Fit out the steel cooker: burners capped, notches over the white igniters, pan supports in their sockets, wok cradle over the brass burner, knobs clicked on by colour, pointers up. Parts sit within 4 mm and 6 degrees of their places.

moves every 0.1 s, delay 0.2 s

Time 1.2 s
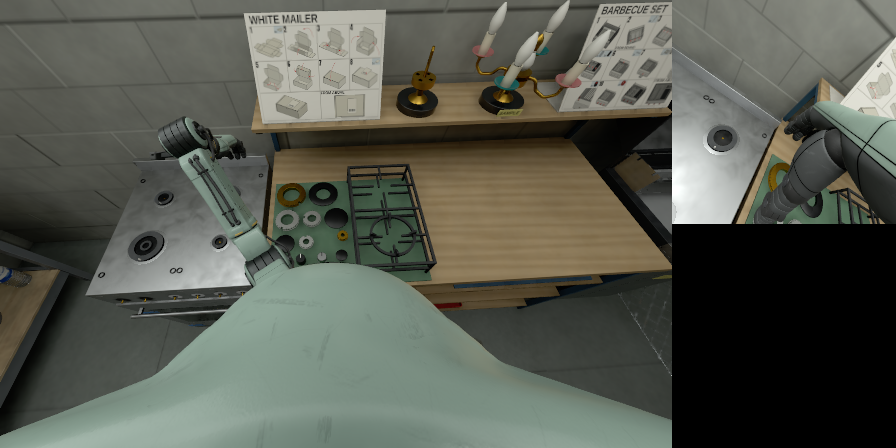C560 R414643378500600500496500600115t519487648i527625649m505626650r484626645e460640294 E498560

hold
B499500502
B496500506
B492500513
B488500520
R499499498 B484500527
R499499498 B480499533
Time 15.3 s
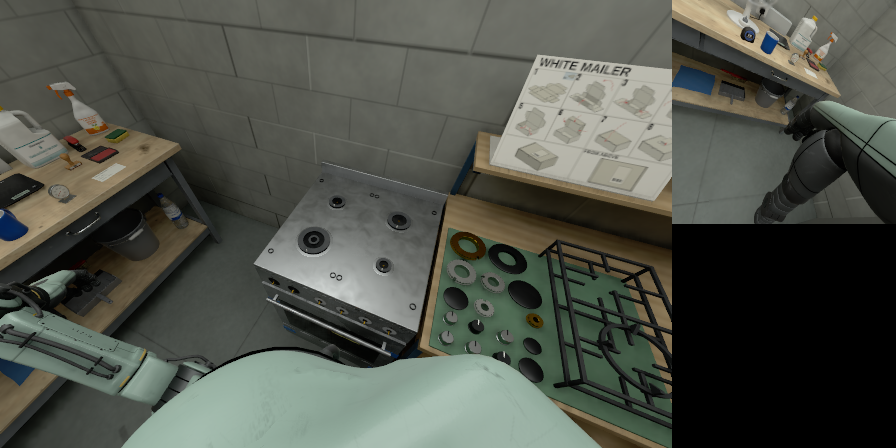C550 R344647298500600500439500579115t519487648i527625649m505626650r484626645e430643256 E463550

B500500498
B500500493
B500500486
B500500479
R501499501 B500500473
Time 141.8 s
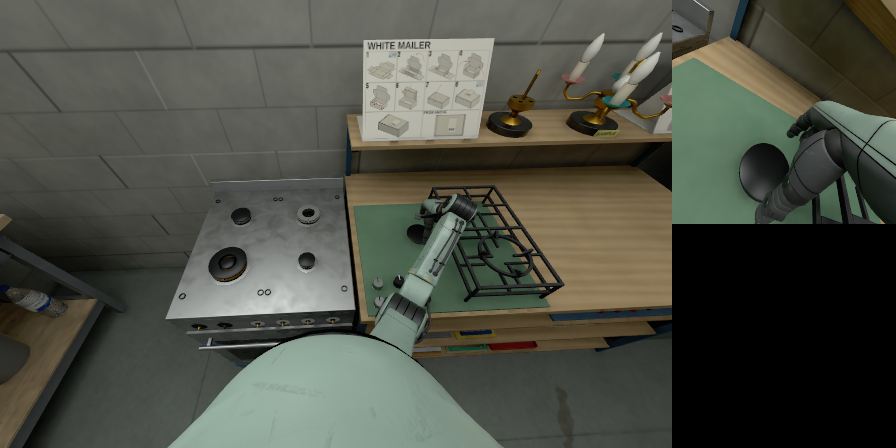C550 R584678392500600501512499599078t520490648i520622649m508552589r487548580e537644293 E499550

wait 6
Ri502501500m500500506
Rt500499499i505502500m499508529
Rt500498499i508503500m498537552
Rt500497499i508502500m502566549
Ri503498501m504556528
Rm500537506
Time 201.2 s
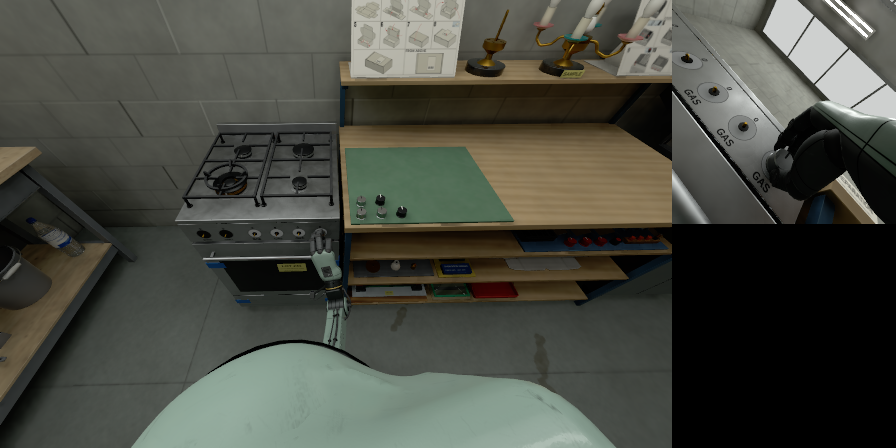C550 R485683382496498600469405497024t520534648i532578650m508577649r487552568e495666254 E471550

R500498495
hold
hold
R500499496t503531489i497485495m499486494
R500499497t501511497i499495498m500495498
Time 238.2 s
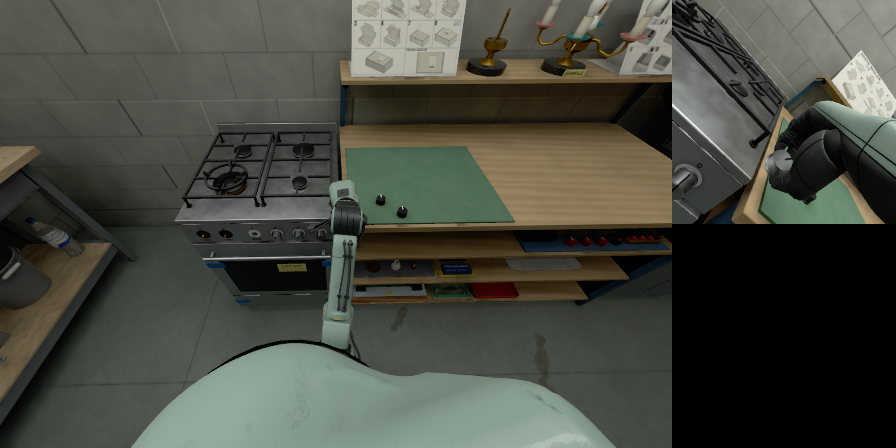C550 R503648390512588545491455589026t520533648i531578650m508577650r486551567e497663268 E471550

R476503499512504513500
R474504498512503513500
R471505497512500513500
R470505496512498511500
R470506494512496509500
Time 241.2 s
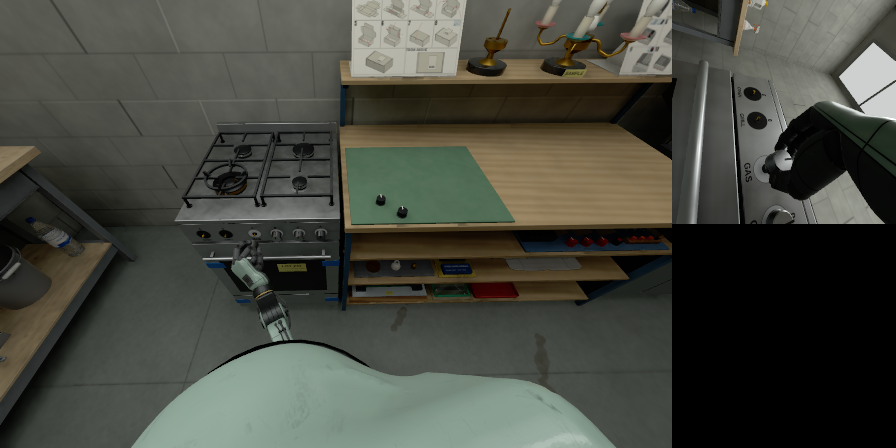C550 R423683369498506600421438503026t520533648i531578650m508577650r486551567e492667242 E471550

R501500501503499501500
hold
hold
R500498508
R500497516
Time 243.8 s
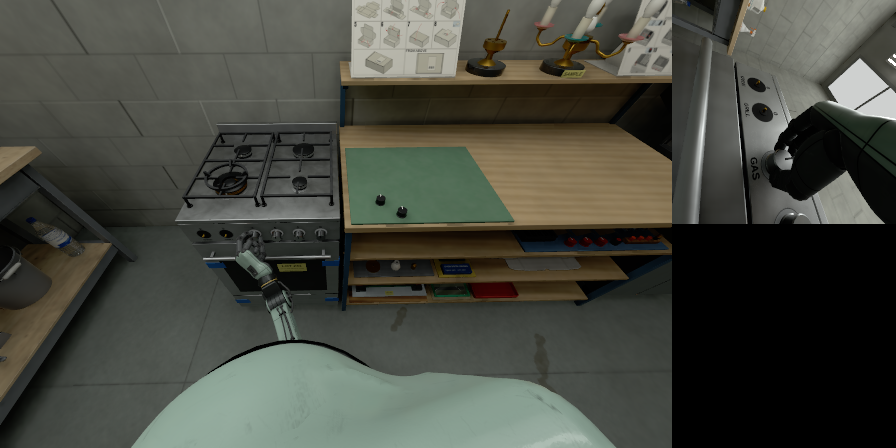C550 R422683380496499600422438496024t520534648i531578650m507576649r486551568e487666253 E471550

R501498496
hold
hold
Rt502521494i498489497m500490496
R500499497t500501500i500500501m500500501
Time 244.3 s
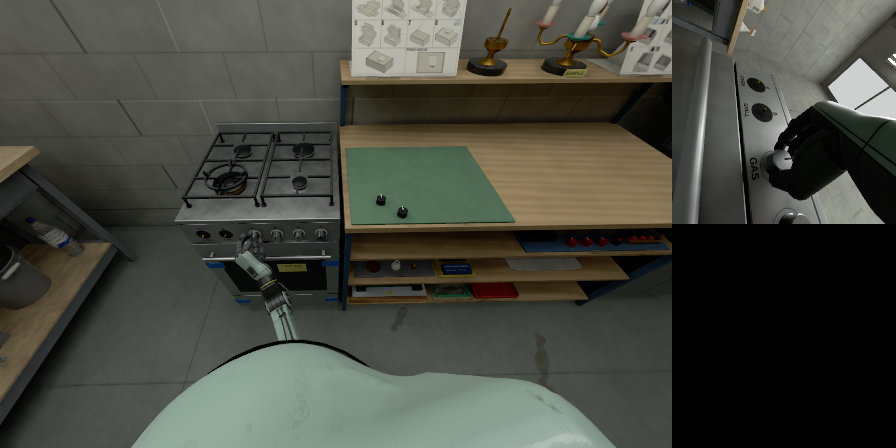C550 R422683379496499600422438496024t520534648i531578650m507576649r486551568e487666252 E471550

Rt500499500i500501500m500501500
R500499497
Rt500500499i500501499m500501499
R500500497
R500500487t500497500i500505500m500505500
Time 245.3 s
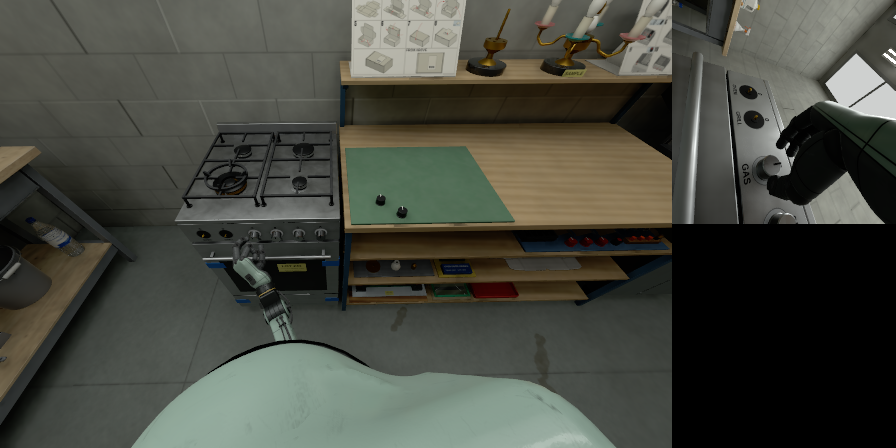C550 R423682371496503600427432499044t519524648i531588650m508587649r487548575e490667245 E471550

R542482497494505502500i500499500
R546478502495506499500
R546476507495507499500
R545475510494509500500
R545475511494510502500
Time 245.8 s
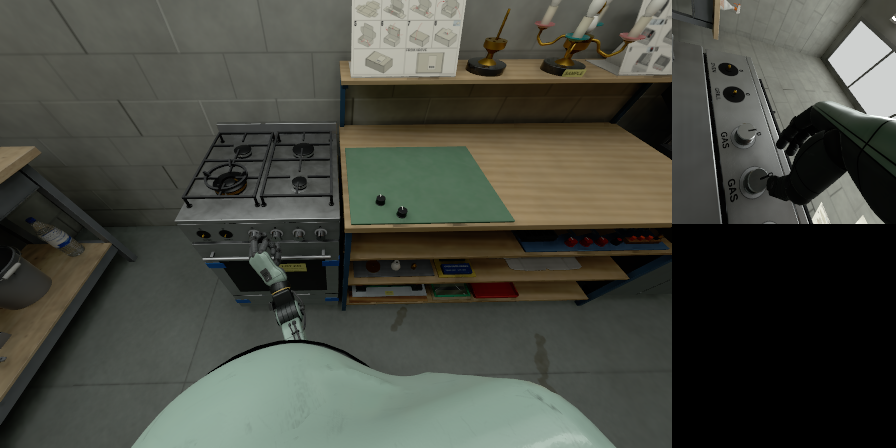C550 R445673371504515599430430514044t520524648i531587650m508587649r487548579e496667232 E471550

R545474512493511505500
R545474513492511507500
R545475514492511508500
R545477515492511508500
R544478515491510509500
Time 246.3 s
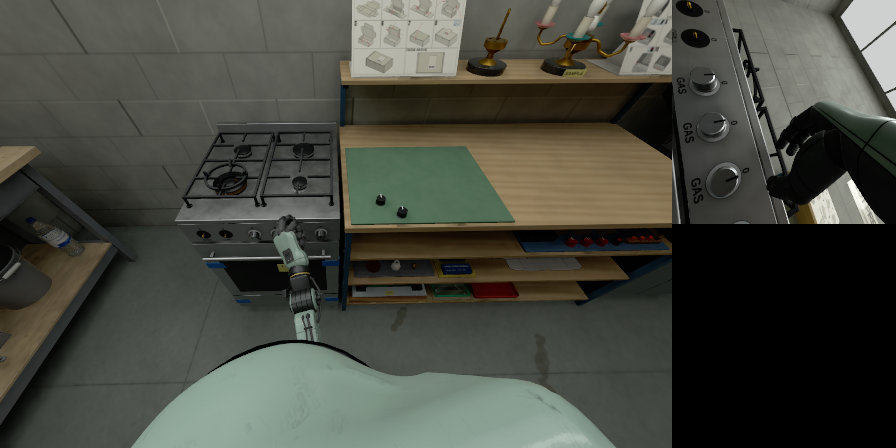C550 R470660377520531593442427537044t520524648i531587650m508587649r487548579e496667229 E471550

R542481515490509510500
R538484514490508509500
R534487515490507508500
R530490515489506507500
R527493515489505506500
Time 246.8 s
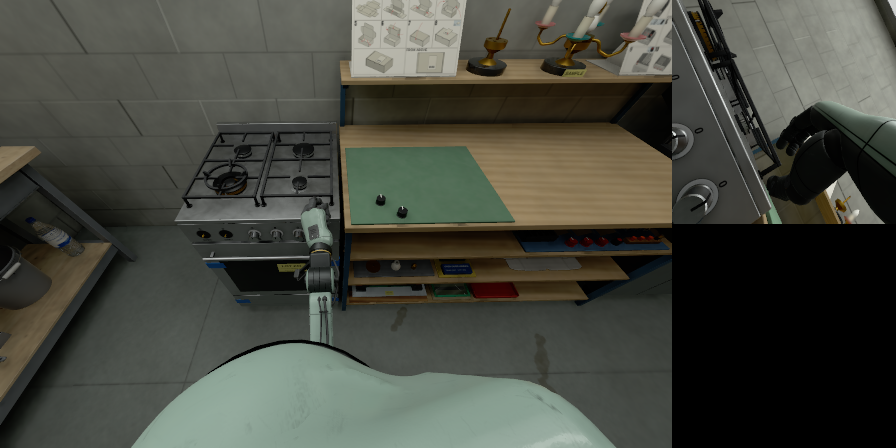C550 R491651385527551581462428558044t520524648i531587650m508587649r487548579e494668239 E471550

R525495516488503506500
R524497516488501505500
R524498516487500503500
R523499516486498501500
R523499517486496500500
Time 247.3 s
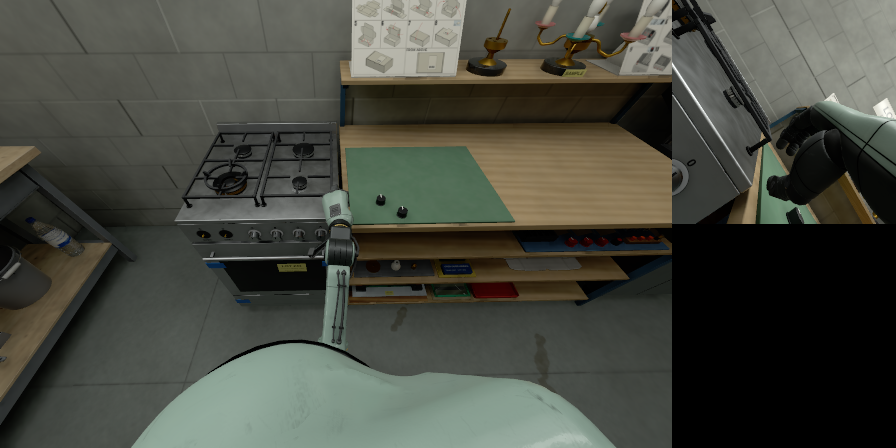C550 R505650393524571566471440575044t520524648i531587650m508587649r487548579e496666257 E471550

R524500517486495499500
R526500517485494499500
R526499516485492498500
R527499516485490497500
R527498514486489497500
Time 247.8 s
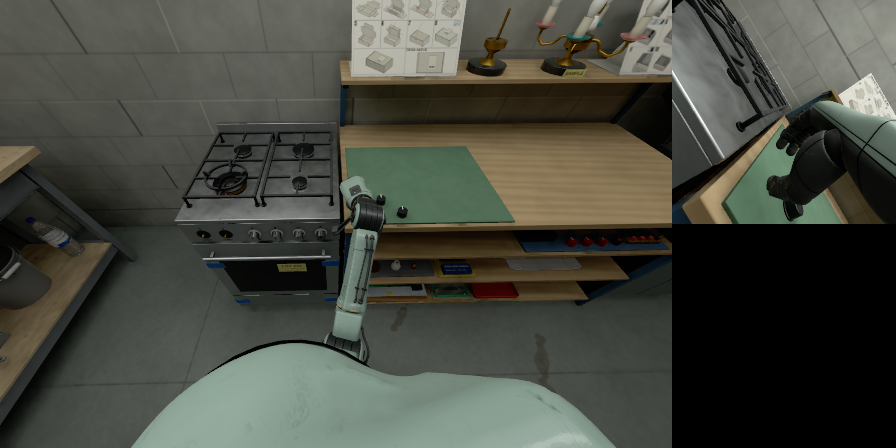C550 R519651401520586547461463585044t520524648i531587650m508587649r487548579e505657280 E471550

R527498513486489498500
R526498512487489498500
R526497511488488499500
R524496510488488500500
R522496509489488500500
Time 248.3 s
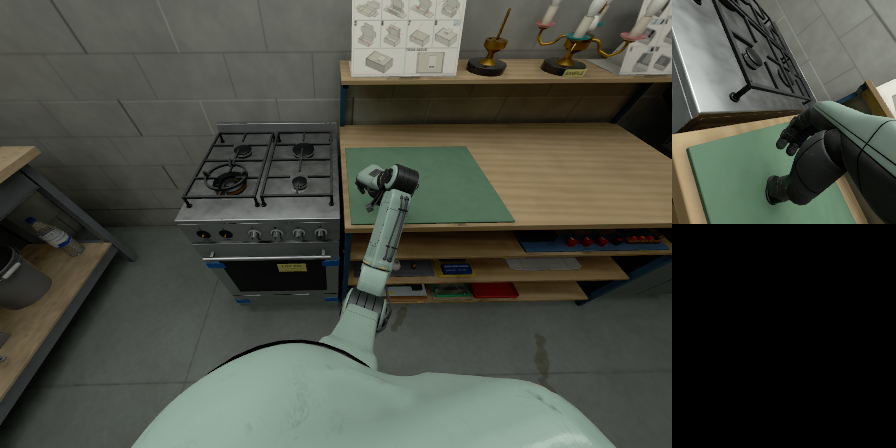C550 R533650407516595527441487580044t520524648i531587650m508587649r487548579e519641301 E471550

R518497507490488501500
R514497505491489502500
R511498504492490503500
R509499504492491504500
R505500503493492504500
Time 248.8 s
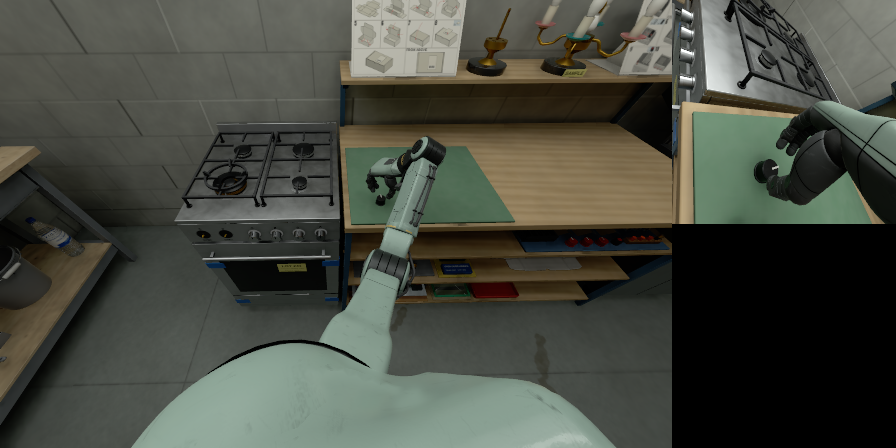C550 R542649410509599511425499566044t520524648i531587650m508587649r487548579e530622315 E471550

R502500502494492504500
R500501501495494504500
R499501500497496503500
R499501499498498502500
hold
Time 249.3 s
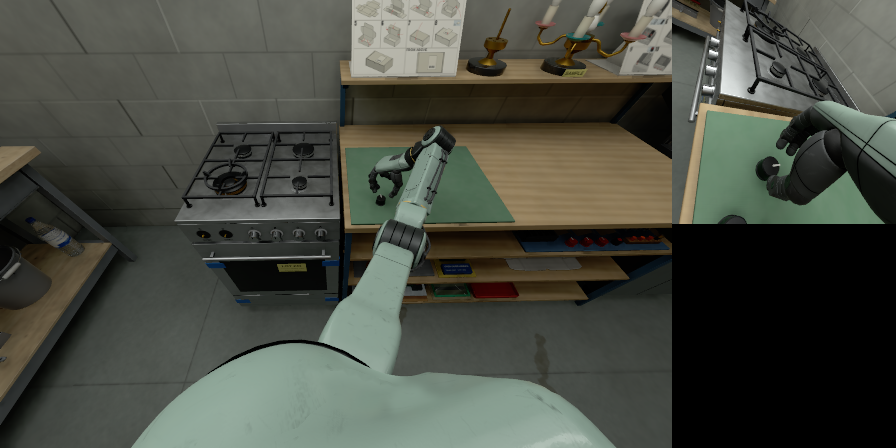C550 R543650411500600500417500556044t520524648i531587650m508587649r487548579e534607321 E471550

hold
hold
R500508501500500499500
R500516502500499499500
R499519502
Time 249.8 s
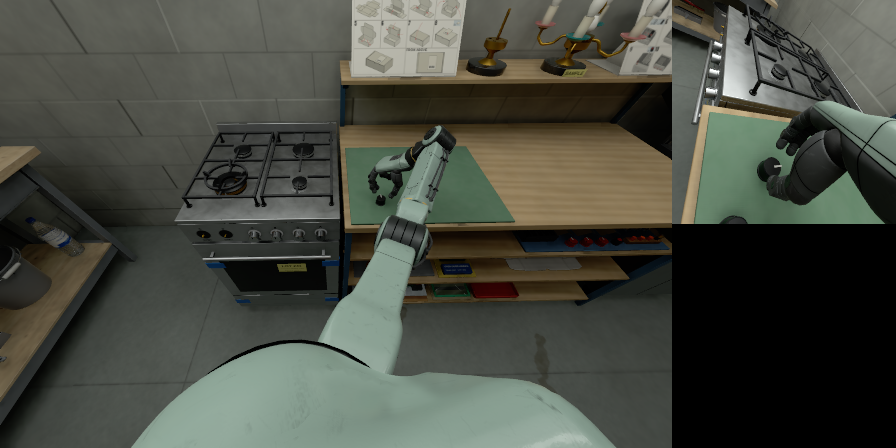C550 R543652411500600500417500555044t520524648i531587650m508587649r487548579e535606322 E471550

R499517501t500501501i500498500m500499501
R500514500t500504501i500494500m500496501
R500510499t500508500i500491500m500492500
R500505500t500510500i500490500m500490500
Rt500511500i500497500m500489500
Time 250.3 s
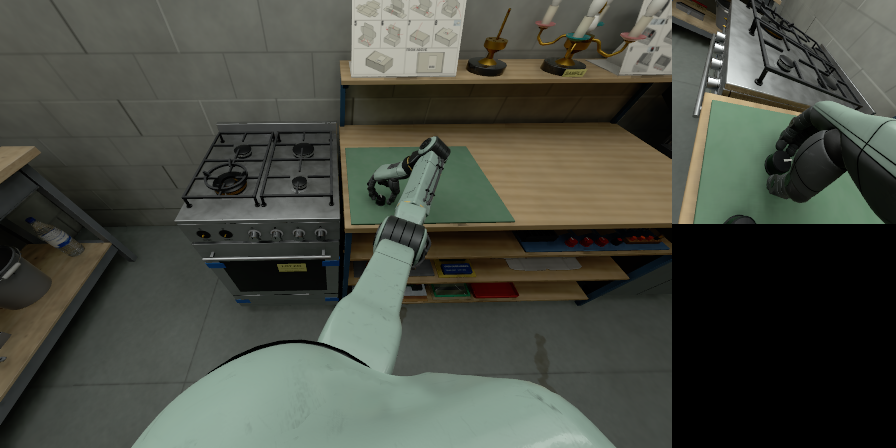C550 R543660411500600500416501555035t520528649i531581650m508583650r487548579e534607322 E471550

Rt500501499i500498499m500499499
Rt500509497i499495498m500497497r500500499
Rt501518494i498490497m499493496r500500496
R500498500t502520495m499492497
R500491500t502520495i499489497m499491497r500500496
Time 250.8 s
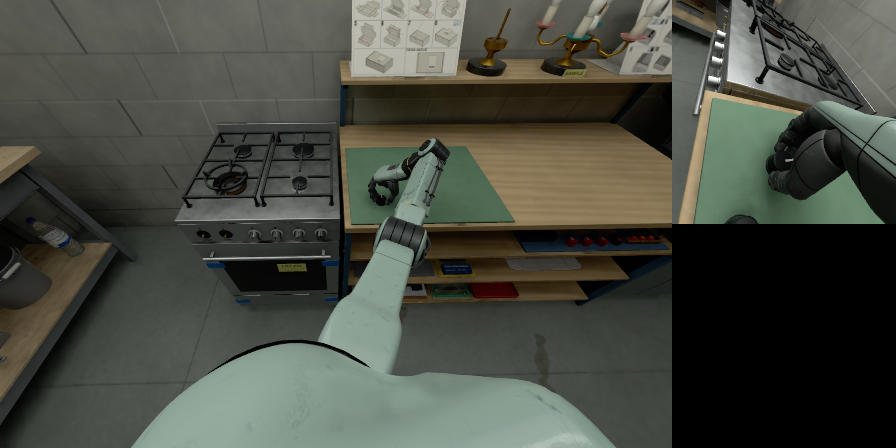C550 R543660411501600500416501555027t519532648i531578650m508579649r487548578e534607322 E471550

R500483500i499489497r500500497
R500479500r500500497
R500480500t503520494i498489497m500491497r500501497
R500488500t503521494r500501497
R499496499500500500500i498488497m500490497r500501497
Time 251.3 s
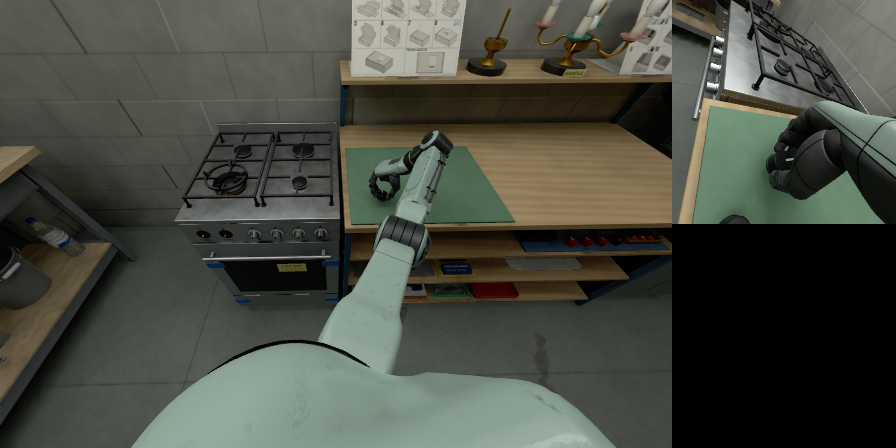C550 R543652412501600500416500555026t519533648i531578650m508578649r487549572e535606322 E471550

Rt503521494r500501497
R500500500m500490496r500501498
hold
R500499500503501500500t503522494r500502499
R500498500506502500500
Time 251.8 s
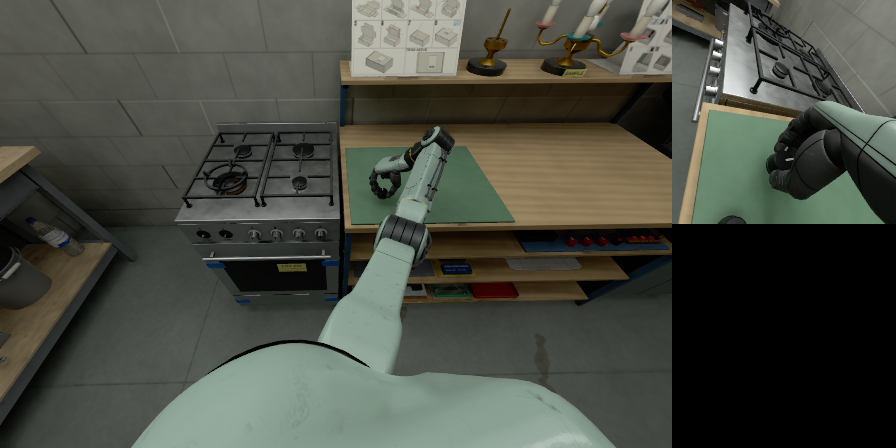C550 R543651412501600501417500555026t519533648i531577650m508578650r486550568e534606322 E471550

R499498497508502500500
R497498496510502500500
R494499494511503499500
R491499492511503499500
R487500491511503499500
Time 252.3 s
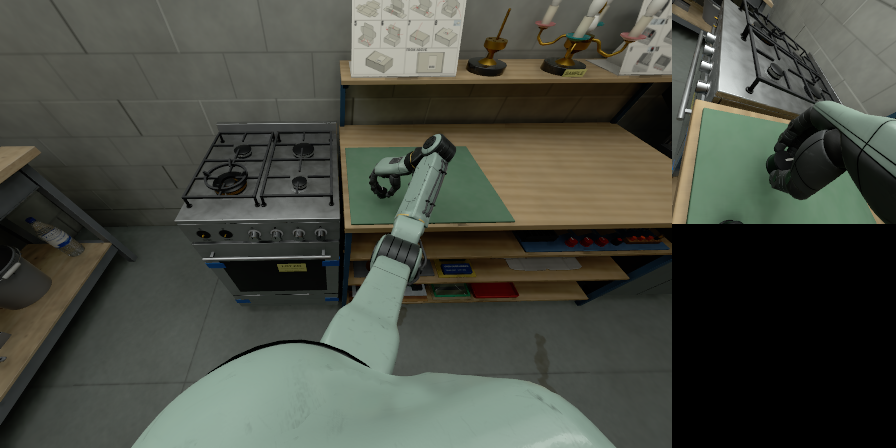C550 R542650411502599516419492558026t519533648i531577650m508578650r486552567e532621314 E471550

R485501490511503499500
R481503488511503499500
R477503487512503499500
R471503485513503499500
R465503484513503500500
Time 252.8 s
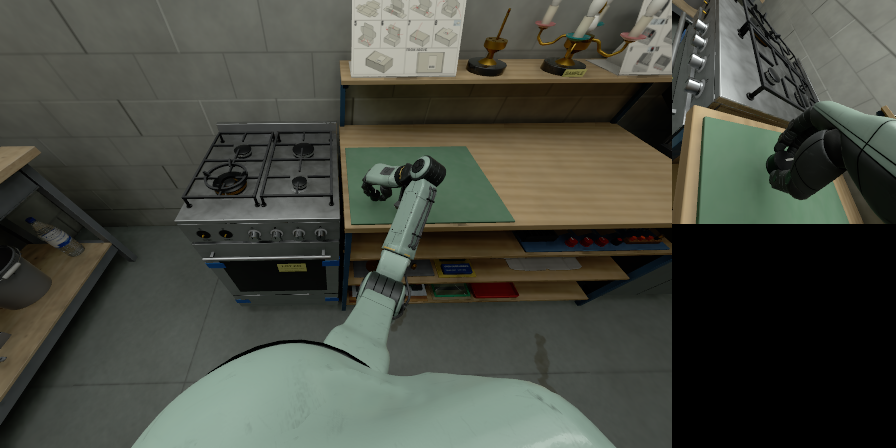C550 R531650405506592540423479560026t519533648i531577650m508578650r486552567e524640300 E471550

R458503482513502500500
R454503480514502500500
R451503480514501500500
R450502480513500500500
R450502480511499500500t504522493
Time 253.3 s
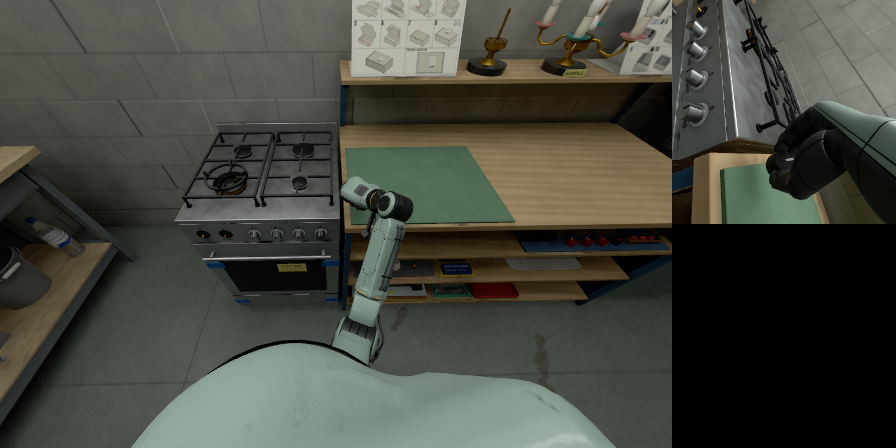C550 R507651395508578562425464555026t519533648i531577650m508578650r486552567e508658279 E471550

R450503481511498500500
R451503481511498501500
R451504481510497501500
R451505481509496501500
R451506482509496501500
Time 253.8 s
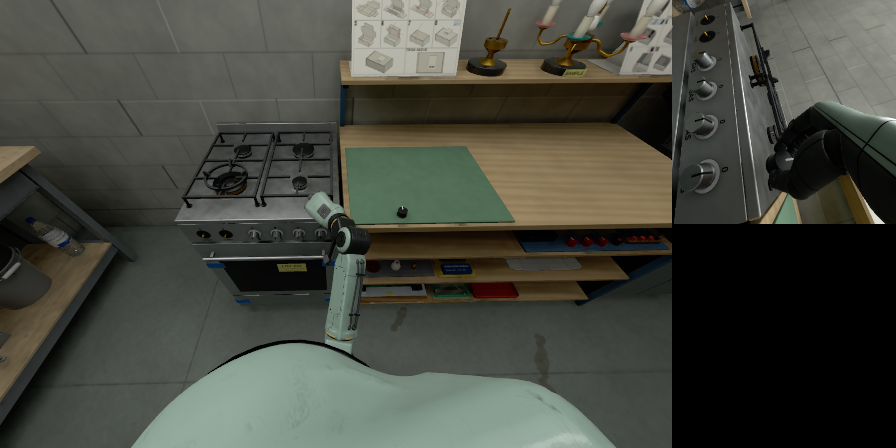C550 R483651386506566575424455546026t520533648i531578650m508578650r486552567e496666257 E471550

R451508482509496501500
R451509483508496500500
R451512484508496500500
R451515485508496501500
R452517487508496501500
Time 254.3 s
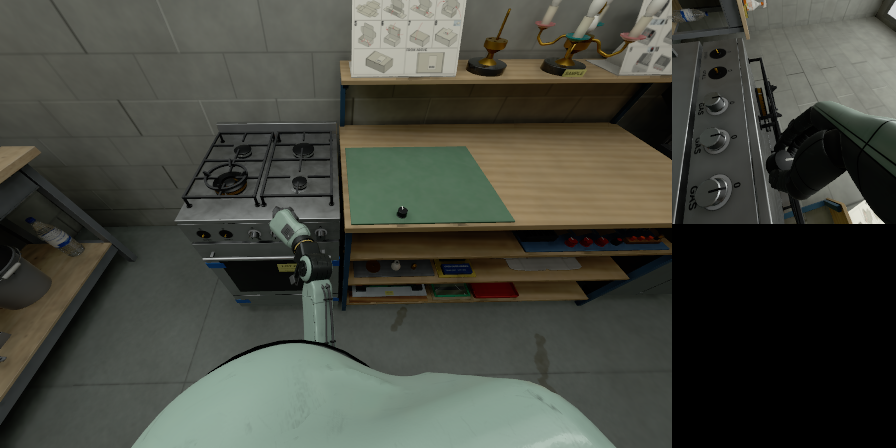C550 R455655377501553585421448533026t520533648i531578650m508578650r486552567e494668241 E471550

R453519489508496501500
R454522490507497500500
R456523491507497500500i498487496
R457522493508497500500
R459523494508498500500
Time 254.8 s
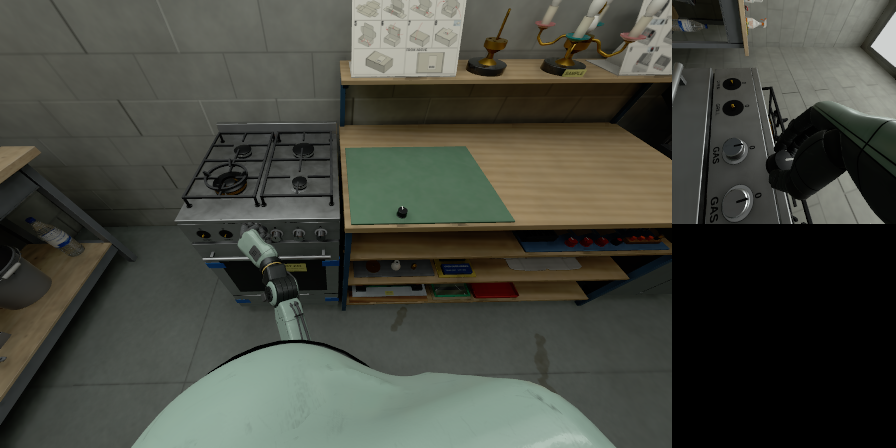C550 R430666371496540591420444521026t520533648i531578650m508578650r486552567e495668236 E471550

R461522494507498500500
R462521494508498501500
R463518495509498501500
R465517495509498501500
R468515496509499501500
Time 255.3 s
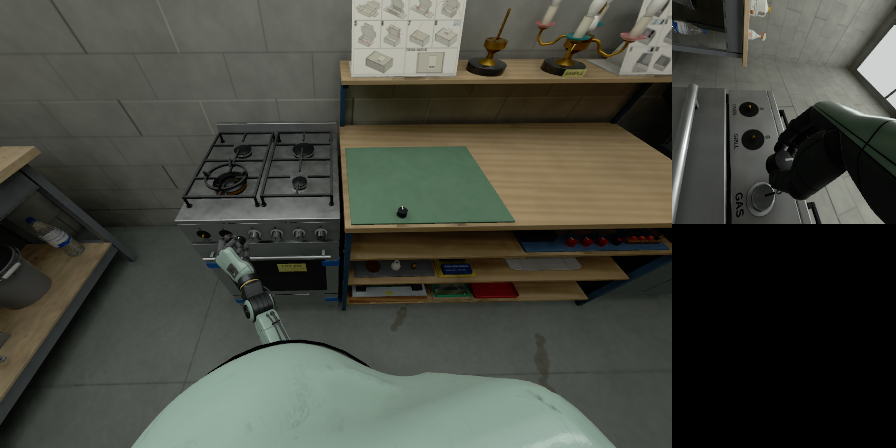C550 R409677368493525597420441510026t520533648i531578650m508578650r486552567e491667242 E471550

R473514497509499501500
R479511500510500500500
R484508502510501500500
R490505503507501501500
R496503504505501501500
